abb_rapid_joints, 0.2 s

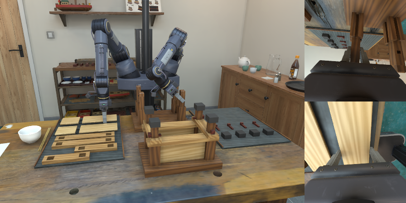R joints 9 51 -18 104 -14 20 84, 429 -323 27, 0 0 -100, -100 0 0, 87. L joints -19 73 9 62 -63 92 -38, 558 111 161, -1 71 -70, -100 -1 1, 26. Torso joints 567. Base. Camera 1673 -254 562, -93 17 -34, 18 98 0
T_ROB_R: MoveAbsJ [8.6,51.2,-18.0,103.8,-14.5,20.2,83.8], vmax, fine, tool0;
T_ROB_R: g_MoveTo 87.3;
T_ROB_L: MoveAbsJ [-19.3,73.0,8.8,62.4,-63.2,92.0,-37.8], vmax, fine, tool0;
T_ROB_L: g_MoveTo 25.8;
Set_torso [567.4];
Set_base [0.0,0.0,0.0];

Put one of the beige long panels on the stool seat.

T_ROB_R: MoveAbsJ [8.4,51.2,-18.2,103.9,-14.5,20.2,83.9], vmax, fine, tool0;
T_ROB_R: g_MoveTo 77.6;
T_ROB_L: MoveAbsJ [-19.3,73.0,8.8,62.4,-63.2,92.0,-38.0], vmax, fine, tool0;
T_ROB_L: g_MoveTo 39.8;
Set_base [0.1,0.2,0.0];
